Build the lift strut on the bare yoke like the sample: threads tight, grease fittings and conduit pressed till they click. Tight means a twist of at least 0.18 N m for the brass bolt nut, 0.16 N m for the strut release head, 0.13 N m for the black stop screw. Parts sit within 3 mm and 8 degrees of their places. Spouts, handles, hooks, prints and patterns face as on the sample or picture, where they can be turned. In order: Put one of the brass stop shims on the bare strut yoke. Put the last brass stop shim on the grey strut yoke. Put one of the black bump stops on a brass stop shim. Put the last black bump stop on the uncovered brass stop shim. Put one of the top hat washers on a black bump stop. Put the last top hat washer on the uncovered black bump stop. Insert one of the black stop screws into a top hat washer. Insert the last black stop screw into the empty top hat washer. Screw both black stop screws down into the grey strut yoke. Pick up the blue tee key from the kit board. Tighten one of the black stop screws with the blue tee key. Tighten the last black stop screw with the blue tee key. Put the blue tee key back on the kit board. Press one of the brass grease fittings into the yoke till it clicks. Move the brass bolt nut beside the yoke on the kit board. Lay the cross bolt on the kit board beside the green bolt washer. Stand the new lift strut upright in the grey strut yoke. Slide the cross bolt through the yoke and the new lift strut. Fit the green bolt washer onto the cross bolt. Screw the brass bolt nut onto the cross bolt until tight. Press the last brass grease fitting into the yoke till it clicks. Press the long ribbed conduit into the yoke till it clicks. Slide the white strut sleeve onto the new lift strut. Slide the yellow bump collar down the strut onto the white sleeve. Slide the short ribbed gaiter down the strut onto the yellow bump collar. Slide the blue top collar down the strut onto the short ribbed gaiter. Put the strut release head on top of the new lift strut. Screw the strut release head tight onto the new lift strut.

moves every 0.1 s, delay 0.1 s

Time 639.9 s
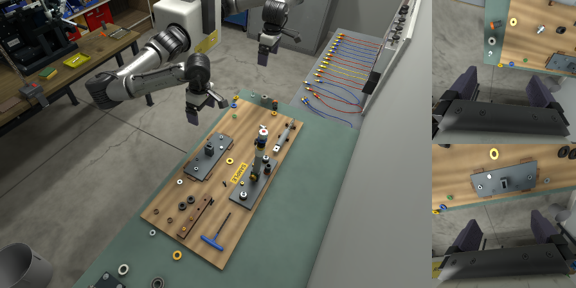C551 R487659413500600500447500415094e409635419 L553649484500600500447500415094e586614558

hold
R500498500 L500499500
R500495500e500495500 L500495500e500495500
R500489500e500489500 L500489500e500488500
R500484500e500483500 L500483500e500483500
R500480500e500480500 L500479500e500480500
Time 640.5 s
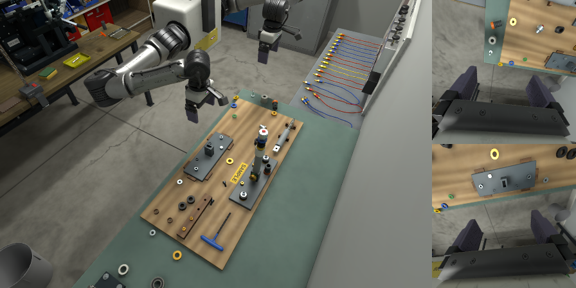C551 R487655413500600500447500415094e409633419 L553645484500600500447500415094e586611558

R500475500e501477500 L500475500e499477500
R500475499e501478500 L500476500e499478500
R500479500e501480500 L500479500e500480500
R500481500e500480500 L500480500e500480500
R500480500e500479500 L500480500e500480500
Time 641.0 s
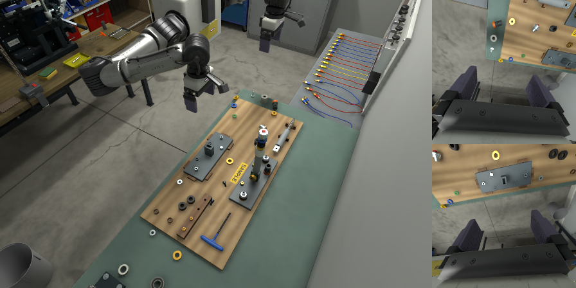C551 R487643413500600500447500415094e409622419 L553633484500600500447500415094e585600558

R500480500e500480500 L500481500e500481500
R500481500e500481500 L500482500e500481500
R500481500e500481500 L500481500e500481500
R500481500e500481500 L500480500e500480500
R500481500e500481500 L500481499e500481500
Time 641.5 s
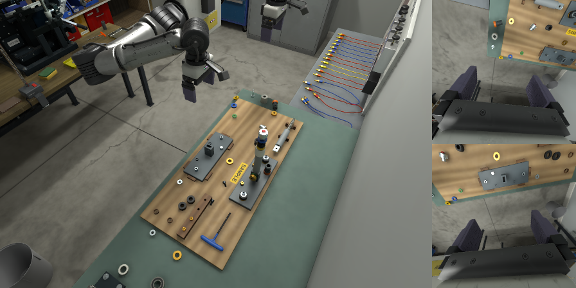C551 R487632413500600500447500415094e409611419 L553622484500600500447500415094e585589558

R500481500e500481500 L500481500e500481500
R500481500e500481500 L500481500e500481500
R500481500e500481500 L500481500e500481500
R500481500e500481500 L500481500e500481500
R500481500e500481500 L500481500e500481500
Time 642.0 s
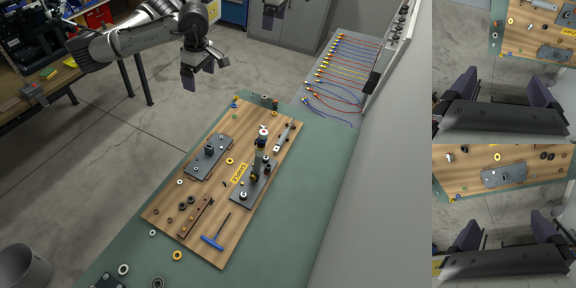C551 R487621413500600500447500415094e409600419 L553611484500600500447500415094e585579558

R500481500e500481500 L500481500e500481500
R500482500e500481500 L500482500e500481500
R500482500e500482500 L500482500e500482500
R500483500e500483500 L500483500e500483500
R500485500e500484500 L500485500e501484500
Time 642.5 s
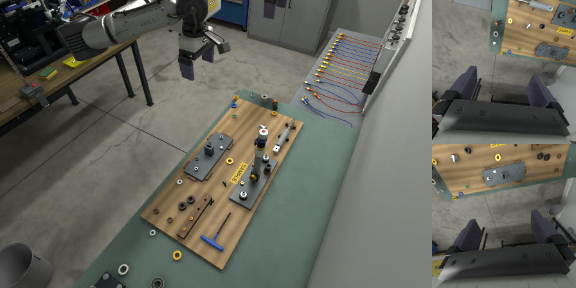C551 R487611413500600500447500415094e409590419 L553601484500600500447500415094e585569558

R500490500e499486500 L500490500e502486500
R500495500 L500495500
hold
hold
R500499500 L500499500
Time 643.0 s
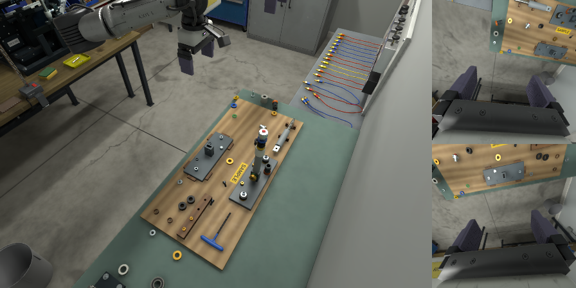C551 R487608413500600500447500415094e409585419 L553598484500600500448500415094e586563558

hold
hold
B500497500
B500489500
B500480500
B500471500
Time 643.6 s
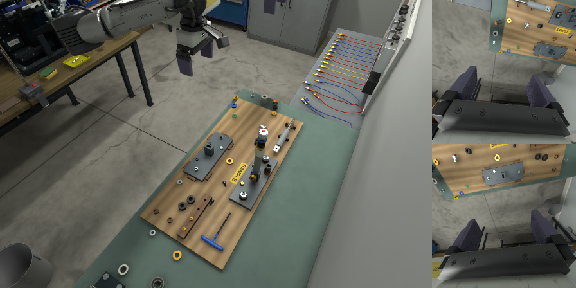C551 R486608411500600500447500415094e408585417 L552598482500600500448500415094e585563556

B500463501
B500456501
B500449501
B499443501
B499438501
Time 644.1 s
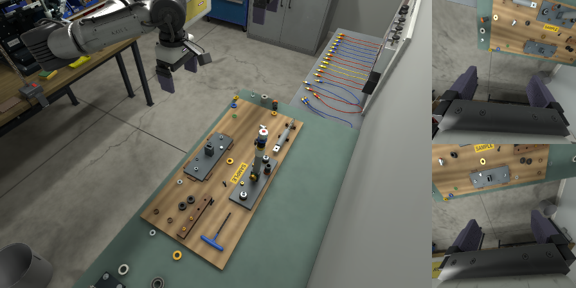C551 R474608391500600500448500415094e397585399 L540598462500600500448500415094e574563539

B500435500
B500432500
B499430501
B499430501
B500432501
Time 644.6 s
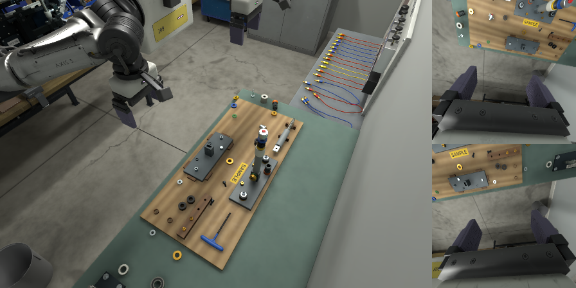C551 R455608360500600500448500415094e379585369 L520598431500600500448500415094e554563509

B500434501
B499437501
B499441501
B500447501
B500453501
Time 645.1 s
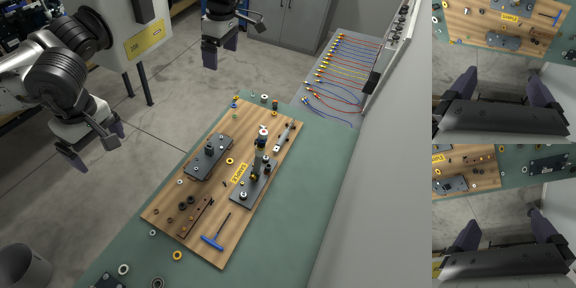C551 R437608331500600500448500415094e360585338 L502598402500600500448500414094e536563479

B499460500
B499467500
B500476500
B500485500
B500493500
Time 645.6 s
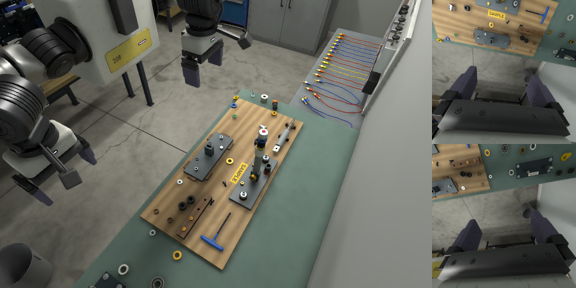C551 R428607315500600500448500414094e350585321 L493598386500600500448500414094e525563462

hold
hold
hold
hold
hold
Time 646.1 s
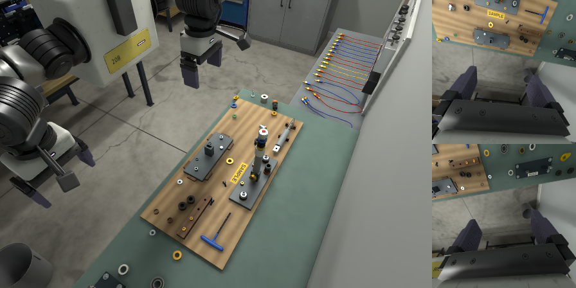C551 R427608315500600500448500414094e349585319 L493598386500600500448500414094e524563460

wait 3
R501501500
R503503499499501501500
R504505498498501501500
R506506498498501501500
R507507499498501502500
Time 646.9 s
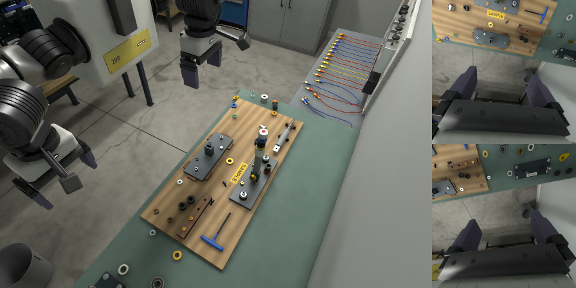C551 R428609314499600498447498415094e350584319 L492598385500600500448500414094e524563460

R508509498497502502500e509497497
R510511498497502502500e510499496
R512514499497501502500e514500495
R514516499496501502500e514499495
R515518501496501502500e515498495
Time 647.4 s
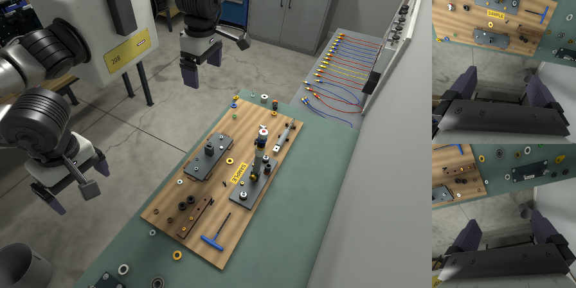C551 R433614313495600493445492417094e355582317 L492598385500600500448500414094e524563460

R517520502497500502500e517501494
R518522503497500501500e519503494
R519525504497500501500e519505494
R519527506497499501500e521507494
R519530508e520512494
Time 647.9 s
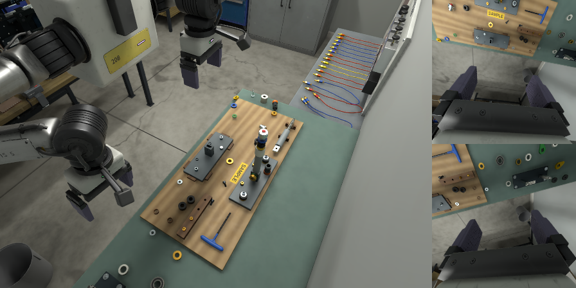C551 R443626314492599487445485418094e365583314 L492598385500600500448500414094e524563460

R519531511499498500500e522513495
R519533513e520515495
R518534515501499499500e519519496
R516535517502499498500e518520497
R515535519502498498500e517522498 Le500501500
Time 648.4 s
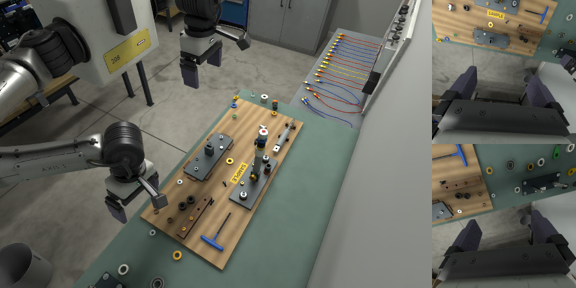C551 R453643320492599485447483417094e377591311 L492598385500600500448500414094e524563460

R514534520502498498500e515522499
R512533521503499498500e513523500
R510532522504500498500e511524501
R508530521504500498500e509524502
R507528520504500498500e507525503
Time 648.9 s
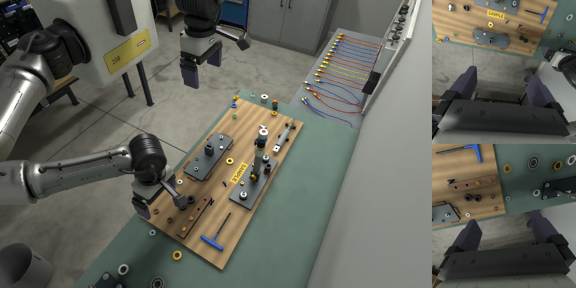C551 R460662331496599490448489415094e385603311 L492598385500600500448500414094e524563460

R505525520503500498500e507523504
R504522519503500498500e506520504
R503519516503501498500e504517504
R502516514503501499500e503514503
R502513511503501499500e502512503
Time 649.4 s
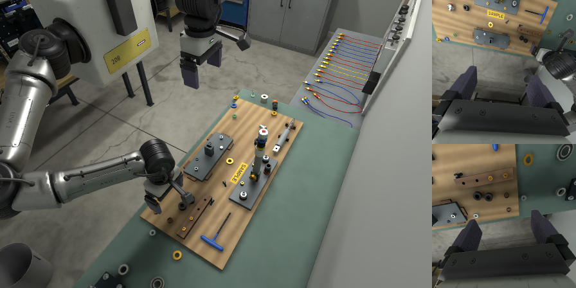C551 R463675342499600497448496415094e389615313 L492598386500600500448500414094e524563460

R501510508e501509502
R500506506501500499500e500506502
hold
hold
hold
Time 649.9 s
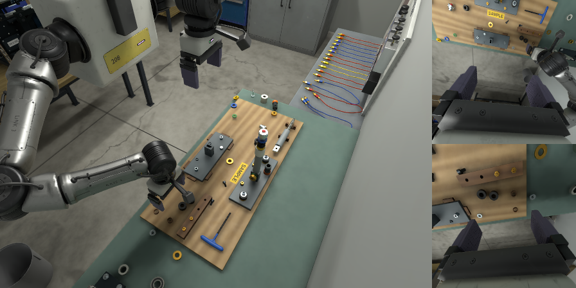C551 R463680346500600500447500415094e389619314 L492598386500600500448500414094e524563460

hold
R503495503 L503496505
R508491508 L506495511
R519497520 L513506522
R528506530500500500460 L519520531500500500460
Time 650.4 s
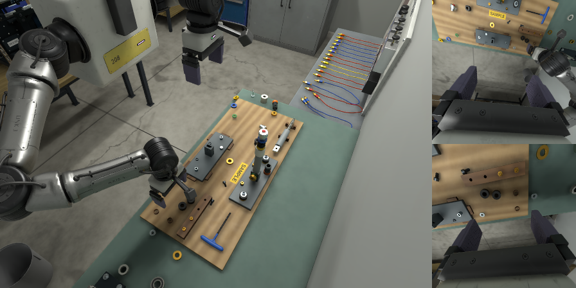C551 R466678348500600500447500415094e391619314 L494597389500600500448500414094e525563462

R532513536501500501460 L522528537500500500460
R532515536501500500460 L521530537500500500460
R532517536500500500500 L521531536
R532517536e543516520 L521531536e514517540
R533517536500499500460e542514522 L521531537501500500460
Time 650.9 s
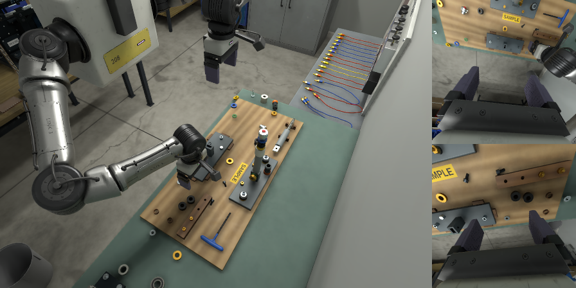C551 R483685367499600500447500415083e413629322 L506612408500600500448500414083e536572482

R533516535500499499462e540514525 L521531537501500500462
R532517535 L520531536
R532517536 L520531536
R532517536 L521531536500501500500
R532517535500500500500 L522531536
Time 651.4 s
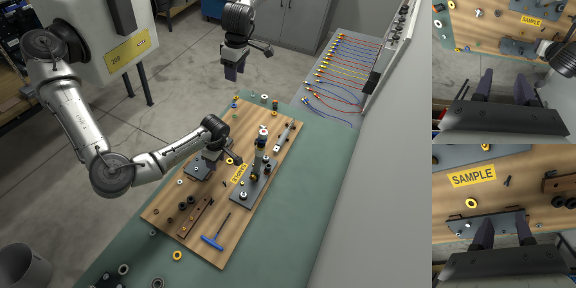C551 R501694387500600500448500415040e434637336 L517629428500600500448500415040e541582504

R529520532 L521531536
R525523527e524509532 L521530536
R515520517 L521531536
R506514507 L521531536
R501507500 L520531536e489512537
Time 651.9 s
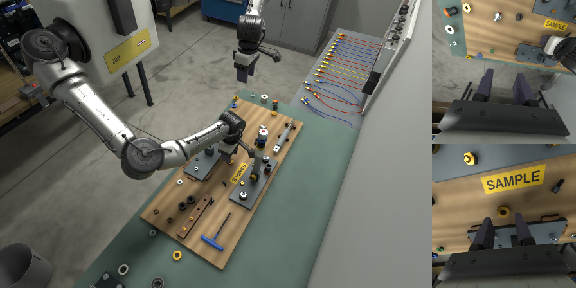C551 R513705401499600500447500415040e448643353 L529646448500600500447500415040e539593527

R500502499 L520531536e488509534
R500500500 L521531536
L521531535
L519532532
L516533528
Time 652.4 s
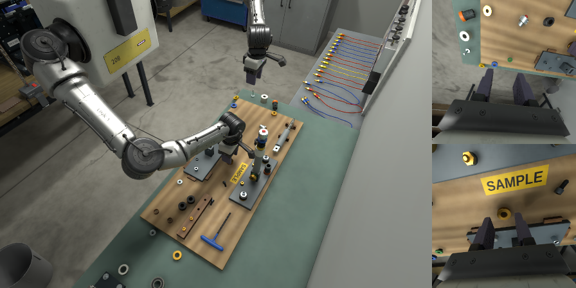C551 R513706401500600500448500415040e448643354 L540664468500600500447500415040e532599545

L510526517
L504518507
L501508501
L500502500
hold
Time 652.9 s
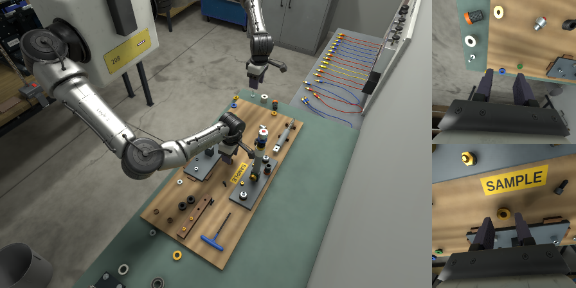C551 R513706401500600500448500415040e448643354 L543674474500600500447500415040e529603551

L500500500
R500501500
R500504499
R500509500
R500513500
R500514500
R500511500
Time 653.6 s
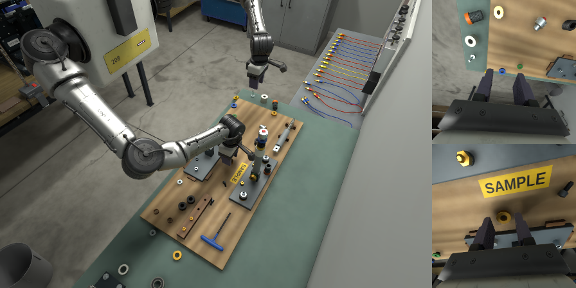C551 R513710401500600500448500415040e448645355 L543674474500600500447500415040e529603551

R500506500
R500504500
R501503500
hold
hold
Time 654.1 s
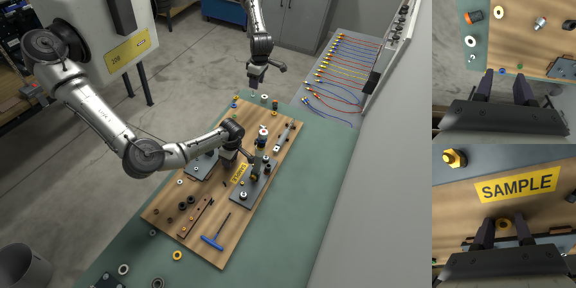C551 R513713400500600500448500415040e448647356 L543674474500600500447500415040e529603551

R500500500500500500477
hold
hold
hold
hold
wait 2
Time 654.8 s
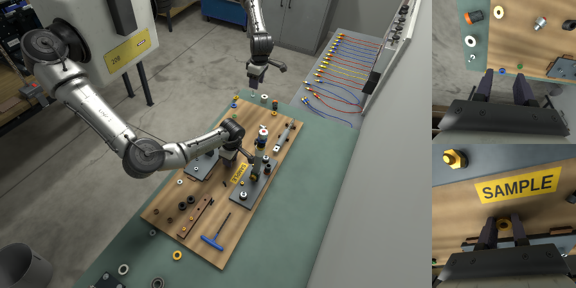C551 R513714400500600500448500415028e448647356 L543674474500600500447500415040e529603551

hold
R499494500
R499488503
R496481514
R492477528e507494503
R489479539e510496509
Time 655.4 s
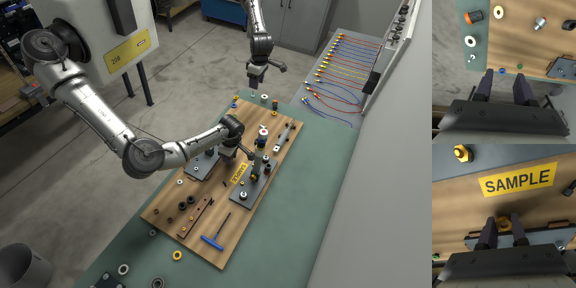C551 R512709403500600500447500415028e448646356 L543674474500600500447500415040e529603551

R488484545
R487491545
R488496541
R492503527
R497509511
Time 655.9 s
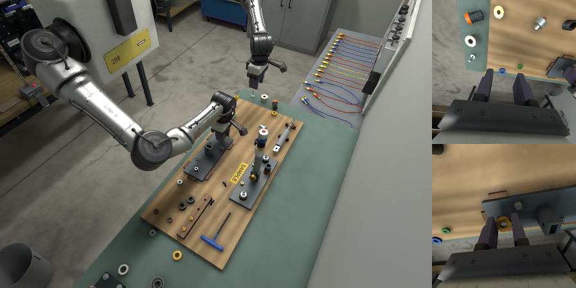C551 R506701426500600500448500415028e453646364 L543674474500600500447500415040e529603551

R499508501
hold
R500500500500501500500
hold
hold
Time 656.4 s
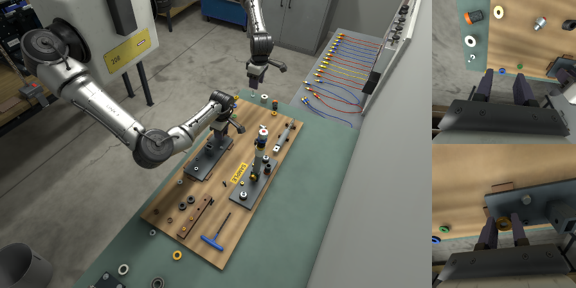C551 R505704428500600500447500415028e453648366 L543674474500600500447500415040e529603551

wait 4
R500501500
R500503500
R500505501
R500506501
R500506500
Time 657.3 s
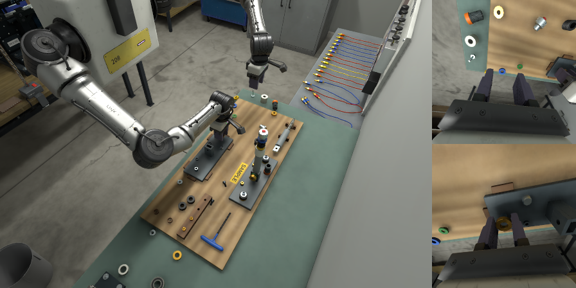C551 R505705428499600500447500415028e453649367 L543674474500600500447500415040e529603551

R500506499
R500506500
R499506500
R500505500
R500506500
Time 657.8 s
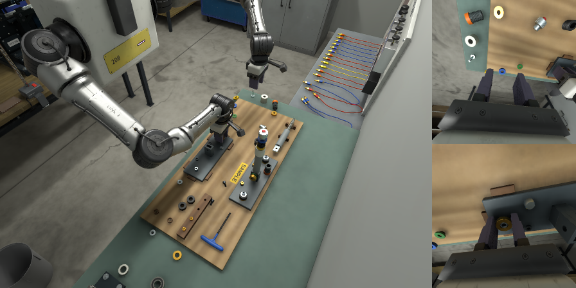C551 R505709428500600500447500415028e452650367 L543674474500600500447500415040e529603551

hold
R500501500
hold
hold
R500500500500500500510
R500500500500500500508
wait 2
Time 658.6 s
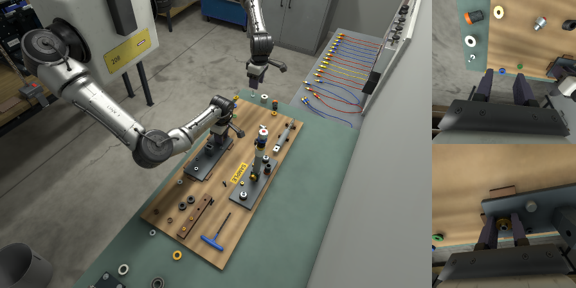C551 R505710428500600500447500415028e452651368 L543674474500600500447500415040e529603551

hold
hold
R500498500500500500504
R500492500
R499482498e503491492
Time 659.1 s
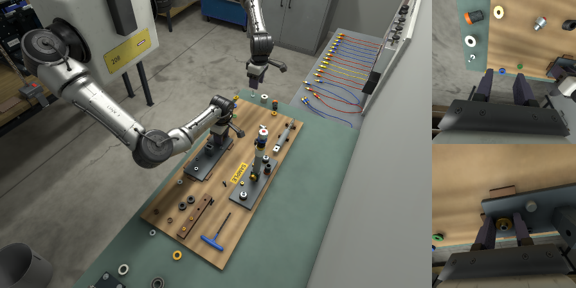C551 R505710428499600500447500415036e452651368 L543674474500600500447500415040e529603551

R498468492e504484484
R496459484
R491461471
R487471460
R484485452
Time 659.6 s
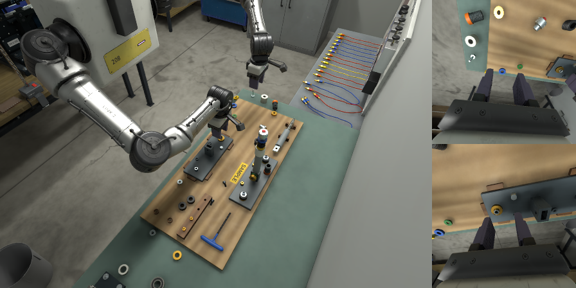C551 R503693422500600500447500415040e452643358 L543674474500600500447500415040e529603551

R484494449
R483499447e468489462
R483500447e467487464
R483500447
R483500448
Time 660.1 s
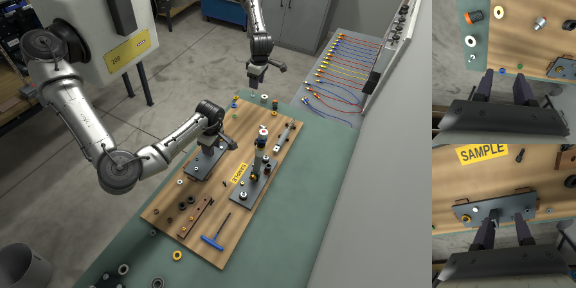C551 R494689394500600500447500415040e436637337 L543674474500600500447500415040e529603551

R483500448
R484500448
R484500447
R483500448e466485482
R483500448e467484484
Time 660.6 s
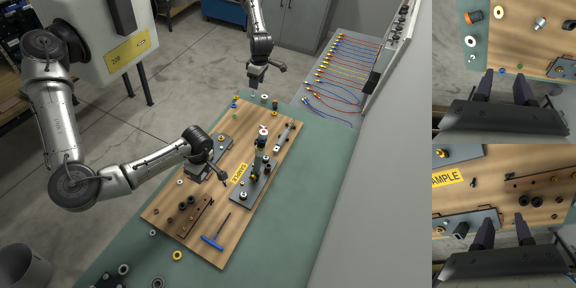C551 R485689365500600500447500415040e416631324 L543674474500600500447500415040e529603551

R484500447500499500500e469485486
R484500448
R483500448
R483501448
R484505449
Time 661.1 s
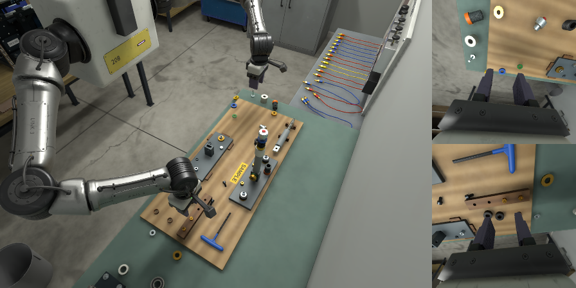C551 R476689337500600501448500415040e399624316 L543674474500600500447500415040e529603551

R485513452
R486524457
R490536469
R493541481e504513505
R497534492e507510504
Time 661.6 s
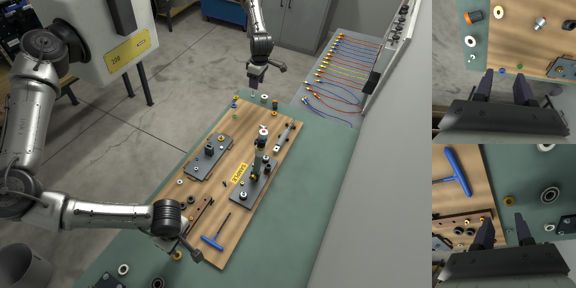C551 R468699313499600501448500415040e392625316 L543674474500600500447500415040e529603551

R500521498
R500509500
hold
R500500500
R501500500
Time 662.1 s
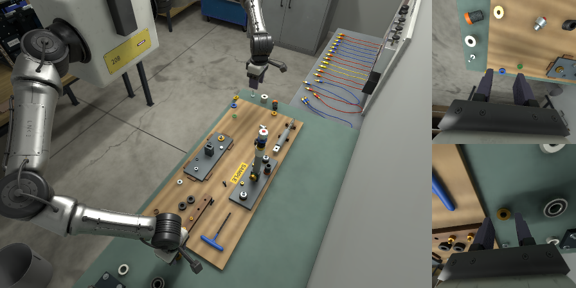C551 R467709310499600500448500415040e394628317 L543674474500600500447500415040e529603551

hold
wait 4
R500504500
R500509500
R500514500
R500515500
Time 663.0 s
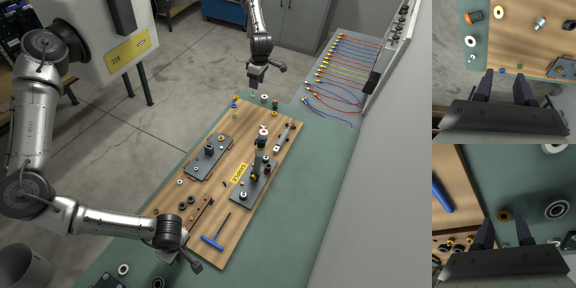C551 R468711310500600500448500415040e395629318 L543674474500600500447500415040e529603551

R500511500
R500507500
R500504500
R500503500
hold
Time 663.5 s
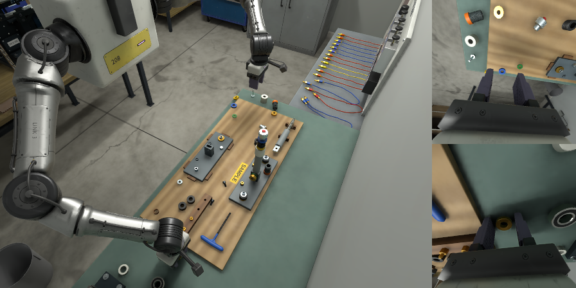C551 R468716310499600500448500415040e396632319 L543674474500600500447500415040e529603551

hold
hold
R500500500500500499477
hold
hold
hold
